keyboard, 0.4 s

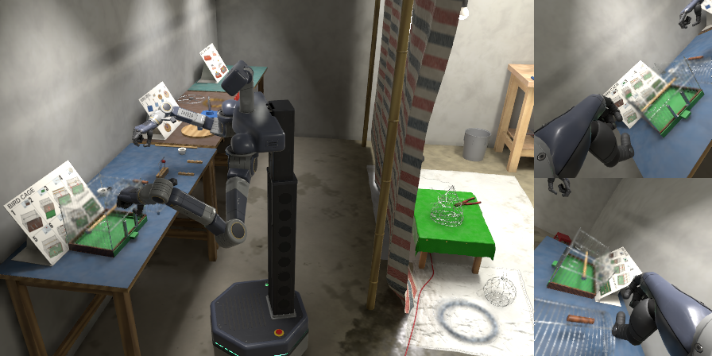R -620 924 2122, -26 91 -33, -55 -42 -72, 14, tips 17 27 107, 18 67 108, 6 44 74, -10 40 66, -22 39 60. L -508 898 1493, -36 91 22, 77 42 -49, 13, tips 18 -27 107, 17 -67 108, 6 -44 75, -10 -41 66, -21 -39 59. Base. Camera 1185, 0 46 89, 100 1 0

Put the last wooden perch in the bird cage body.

L> a1 x1 B 29 -108 -11.9
